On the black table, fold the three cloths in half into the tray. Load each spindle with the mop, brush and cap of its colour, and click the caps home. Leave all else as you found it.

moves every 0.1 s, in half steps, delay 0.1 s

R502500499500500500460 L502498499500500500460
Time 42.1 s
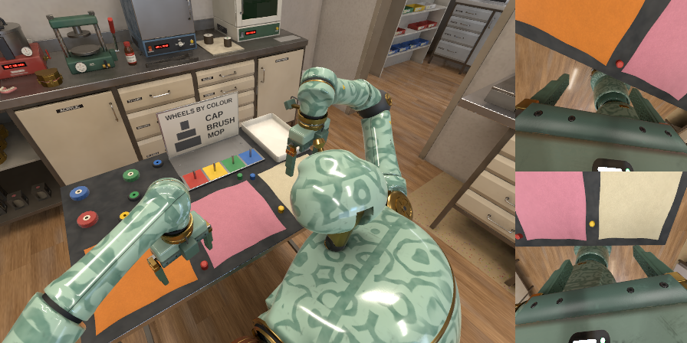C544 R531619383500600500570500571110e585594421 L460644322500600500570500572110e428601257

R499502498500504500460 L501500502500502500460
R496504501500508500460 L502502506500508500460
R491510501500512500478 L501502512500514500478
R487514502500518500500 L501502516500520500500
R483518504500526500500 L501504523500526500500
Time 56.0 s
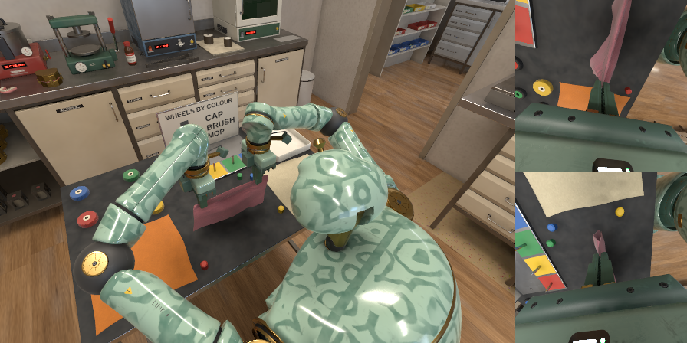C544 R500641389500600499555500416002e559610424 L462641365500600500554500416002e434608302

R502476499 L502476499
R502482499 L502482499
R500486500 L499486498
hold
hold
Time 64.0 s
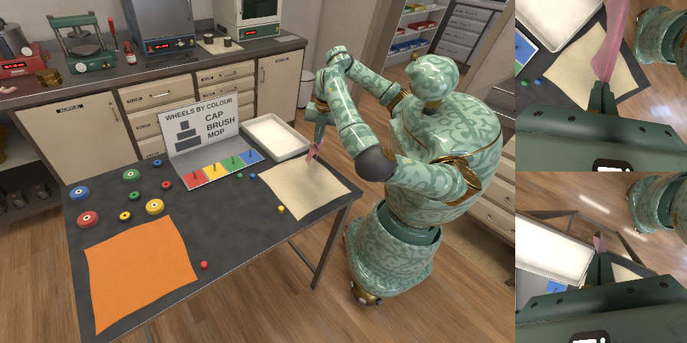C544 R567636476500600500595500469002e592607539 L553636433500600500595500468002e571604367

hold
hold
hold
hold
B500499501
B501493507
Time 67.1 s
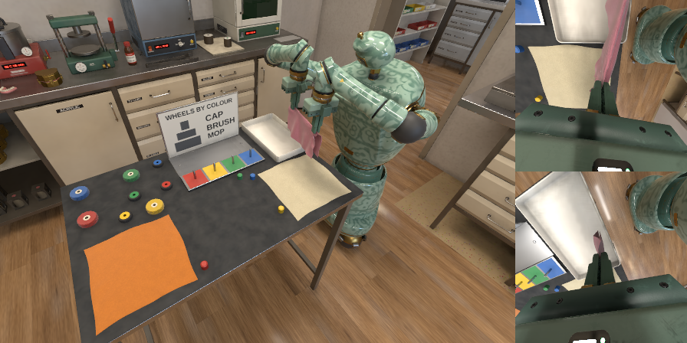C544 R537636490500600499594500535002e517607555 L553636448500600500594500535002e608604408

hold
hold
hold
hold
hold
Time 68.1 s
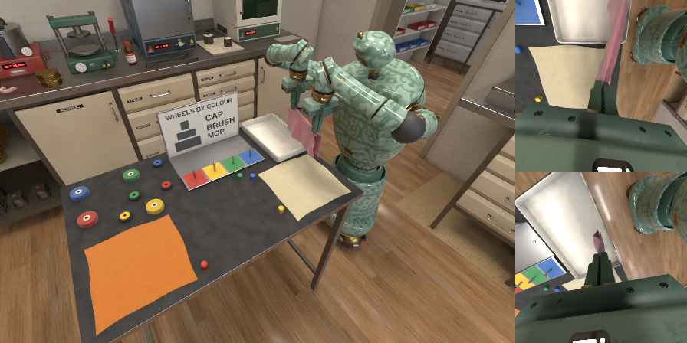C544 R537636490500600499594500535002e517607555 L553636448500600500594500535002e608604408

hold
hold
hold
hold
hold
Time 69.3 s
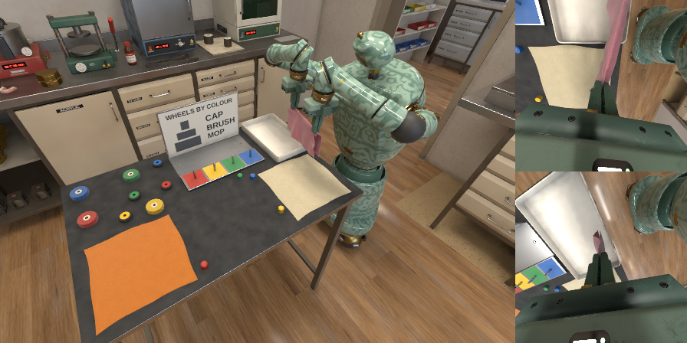C544 R537636490500600500594500535002e517606555 L553636448500600500594500535002e608604408

R476500507498496504500 L483500507498496504500
R468500507498494504500 L477498508498494504500
R460498508498494504500 L468498514498494504500
R453498510499494506500 L464498515496492505500
R452500511499492506500 L462500516497492507500
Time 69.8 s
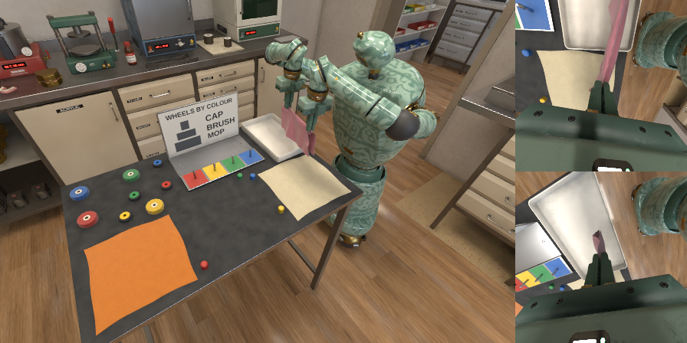C544 R528636492497600498592504539002e517606560 L546636451497600498592503539002e603604413

R452498511497492507500 L461498514497492507500
R451498509497492507500 L461498514497492507500
R451498509497492507500 L462498516497492507500
R452498511497492507500 L462498516497492507500
R452498511497492507500 L461498514497492507500
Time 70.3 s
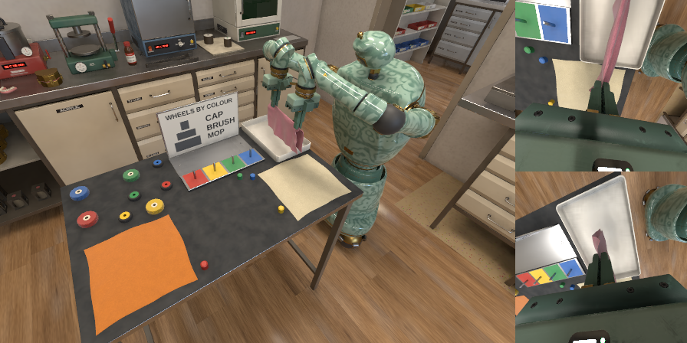C544 R514636494492600495588509546002e517605566 L534636455492600496588509546002e596605421

R451498509497492507500 L461498514497494507500
R451498509499494506500 L464498515496494505500
R455498509499494506500 L467498512496492505500
R462498509498494504500 L469498511497494507500
R470498506498494504500 L475498510499496506500
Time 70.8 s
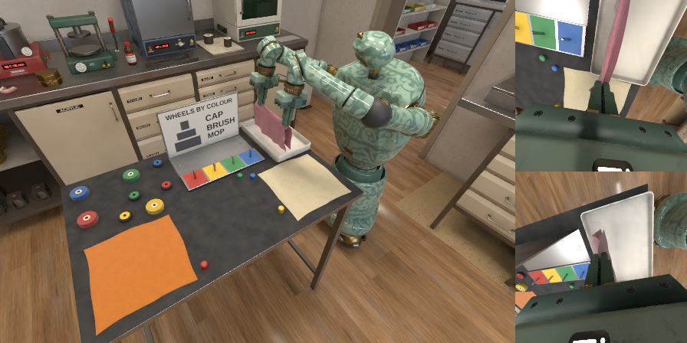C544 R501636497488599492584514552002e517606569 L524636459488599492584514552002e591605431

R476500504498496504500 L481498508498496504500
R482500505499498503500 L487498506
R488498503499498503500 L492498506499498503500
R494498502
hold
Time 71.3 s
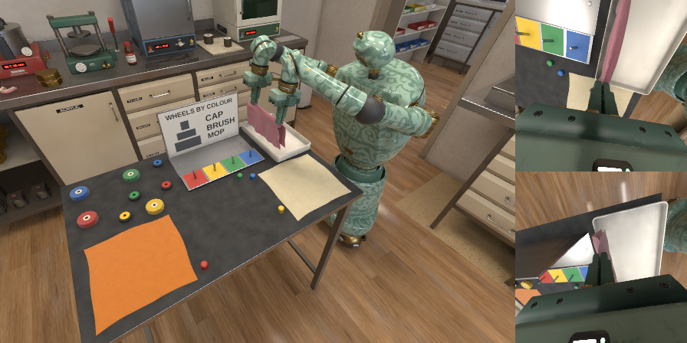C544 R495636498486599490582517554002e517606569 L519636460485599491582517554002e589606434

R501498502
hold
hold
hold
hold
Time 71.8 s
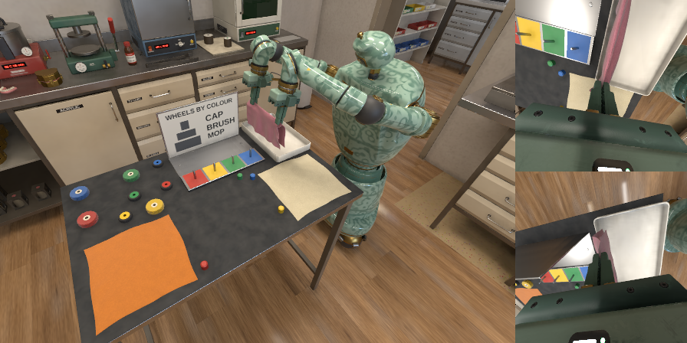C544 R495636498486598490582517554002e517606569 L519636460485599491582517554002e589606434

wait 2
R501504502499500503500 L500504500498500501500
R501508502 L500510500497500502500
R501512502498500504500 L501514502495500503500
R502518503497500507500 L501518502496500505500
R502524503496498508500 L502524503494500506500
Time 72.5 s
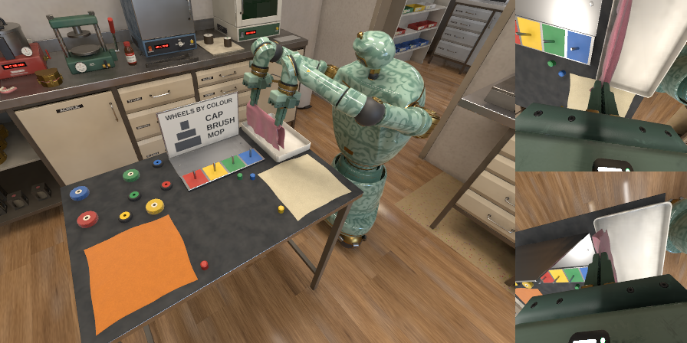C544 R495638498483598489582520554002e516609571 L519639460483598489582520554002e589608432

R502528503496498508500 L504528502493500507500
R506528506496500508500 L507528503494500509500e500526478
R510526508496500508500 L509526506496500508500e503526479
R515524512494500506500 L516524509494500506500e507514481
R519520514494500506500 L521520513494500506500e509506482
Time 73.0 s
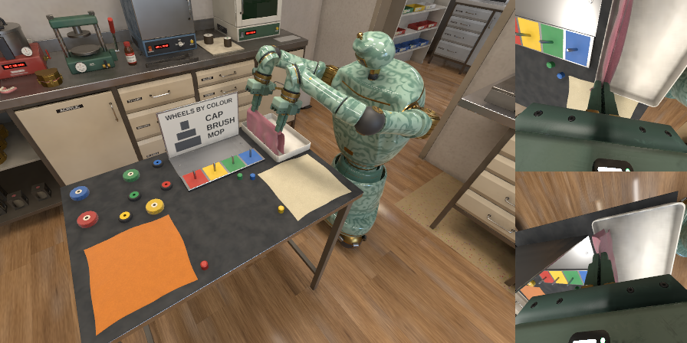C544 R496646499476596485580528553002e515615577 L521646461476596484580529552002e590613427

R522518514497500507500 L522520514496500505500
R522518514496500505500 L521518513498500504500
R522518514496500505500 L522520514498500504500
R522520514498500504500 L522520514496500505500
R522520514498500504500 L522518512496500505500
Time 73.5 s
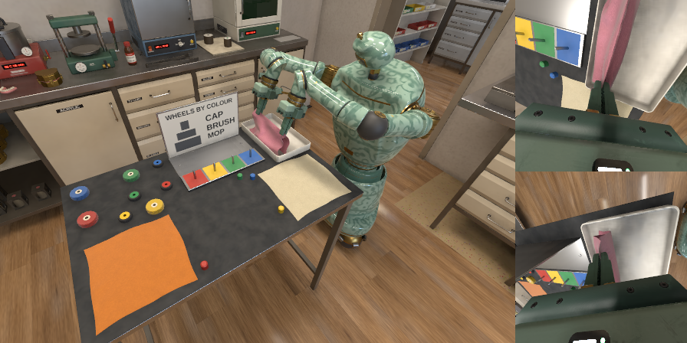C544 R502652503471594481578535552002e516619584 L526652465471594480578535551002e591614424

R522518514496500505500 L522518512498500504500
R522518514 L522520514497500502500
R522520514498500504500 L522520514497500502500
R520520515498500504500 L521520513498500504500
R522520514499500503500 L521520513
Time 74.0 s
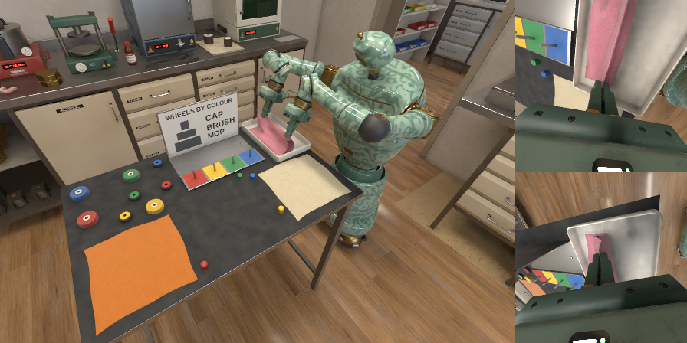C544 R508658507467592478577539551002e517623589 L532658469467592478577540550002e592615422

R521520513499500503500 L521520513498500501500
R521522513 L521522513498500501500
R519522514498500501500 L521522513498500501500
R519522514 L521522513498500501500
R518520512 L518520512
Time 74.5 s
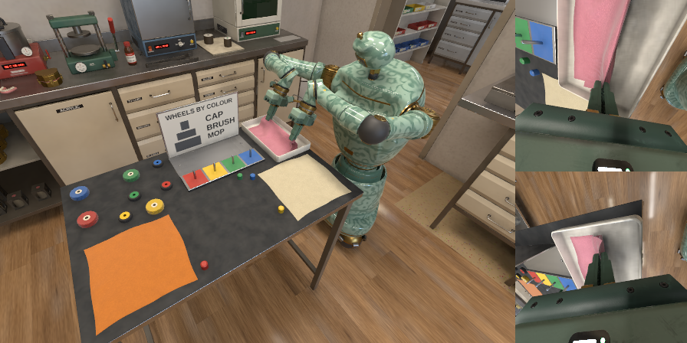C544 R513664510465591477576542550002e518626593 L537664472465591477576542550002e592616422

R517518510 L516518509
R513514508499500503500 L512514507500500500500
R510512508 L511512505
R506508506500500500500 L509508506
R505506504 L507506503
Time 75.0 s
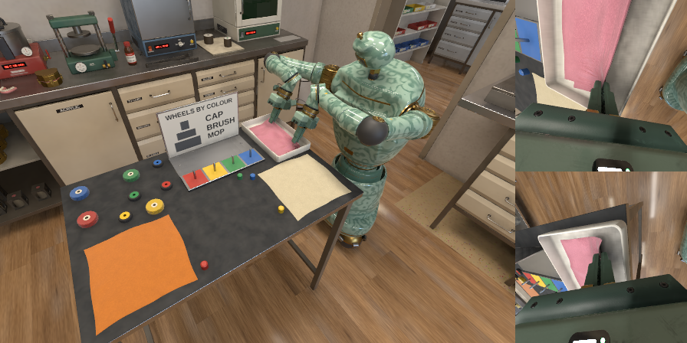C544 R516669512464591477575542550002e518628595 L541669475465591476576542550002e591618422

hold
hold
hold
R500498500500500500520 L500500500498500501519
hold
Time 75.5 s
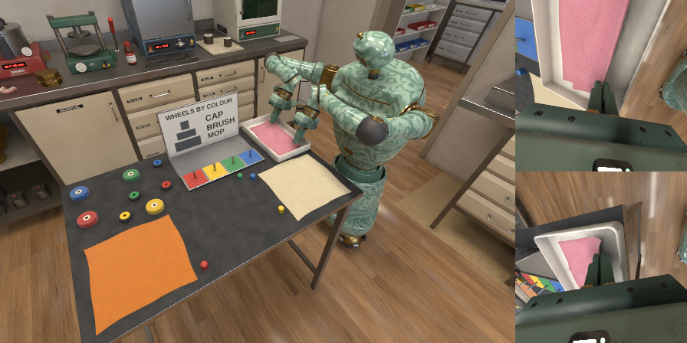C544 R517670513465591477576542550017e519628595 L541670475465590476576543549008e591618422

L503498501500500500500
hold
hold
hold
R501498502 L501498502
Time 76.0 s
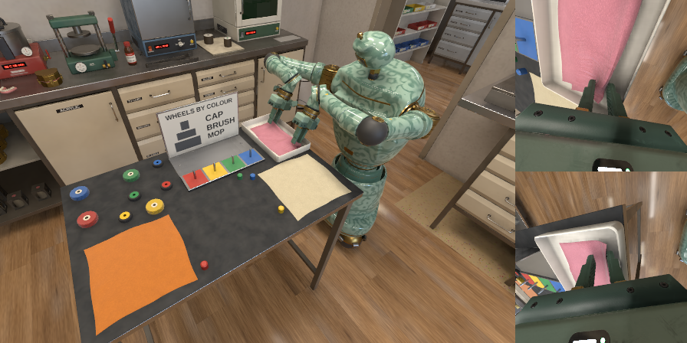C544 R517669513465591477576542550022e518628595 L541670475465591476576542549022e591618422

R504494502 L502494503
R505490504 L504490502
R507484503 L507484503
R508480504 L509480506
R512476507 L510476508e502486503
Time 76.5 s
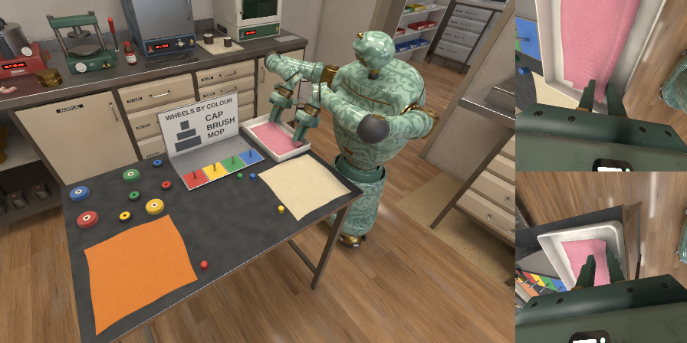C544 R518666513465591477576542550022e519627595 L542667475465591476576543549022e592615423

R513470508 L513470508e503482505
R514464510 L514464510
R517460510 L515460512
R516464509 L515462512
R513468508 L513468508
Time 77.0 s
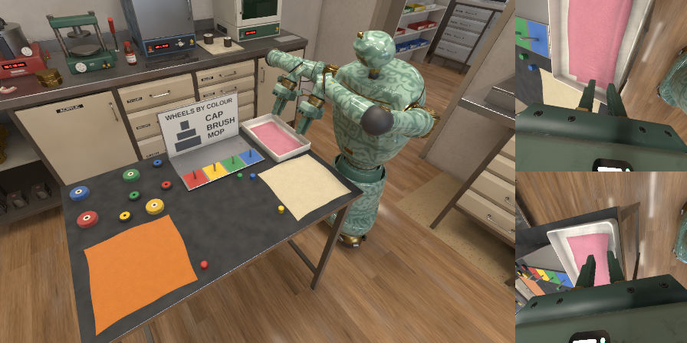C544 R522657516465591477576542550022e520622596 L546657478465590476576543549022e593607424

R508480504 L508480504
hold
hold
hold
R503498491502500499524 L503500491502500499525
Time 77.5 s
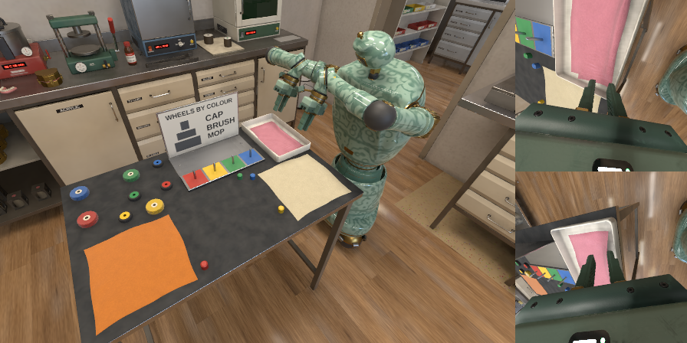C544 R522655516465591477576542550022e520621596 L547655479465591476576542549022e594605425

R504498478503500498500 L506500477502500496500
R505500461504500495500 L505500461504500495500
R507500449504502492500 L505500451506500494500
R510502436506500491500 L506500438506498491500e529524449
R510500426506500491500 L509500427507498488500e534528446
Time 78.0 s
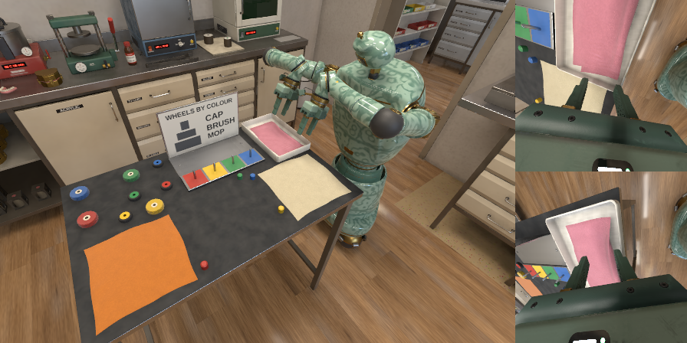C544 R524655505470594481578535552046e515618581 L548655467470593480578536551047e599609415

R511500420505500489500 L510502421507500488500
R512500422505500489500 L509500424508500490500
R511500423508500490500 L509498424508500490500
R511500423508500490500 L511500423507500488500
R510500421505500489500 L511502423507500488500
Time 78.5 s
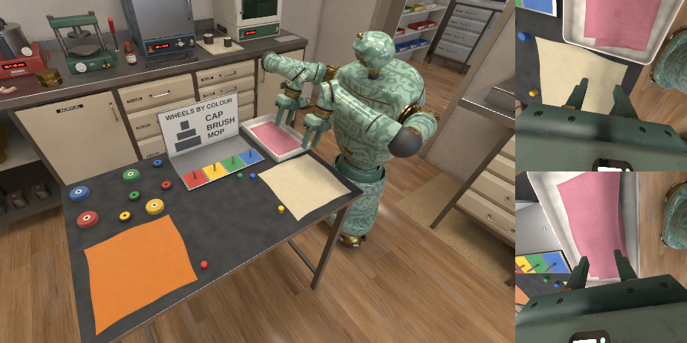C544 R527655482480597488582523553046e514615556 L550655445480597487581523553047e611615401

R510500421505500489500e513504419 L509500424507500488500
R511500423505500489500 L509498424507500488500
R511500423505500489500 L509498424507498488500
R510500421506500491500 L509500424506498491500
R510500421506500491500 L509500424506500491500e522516485
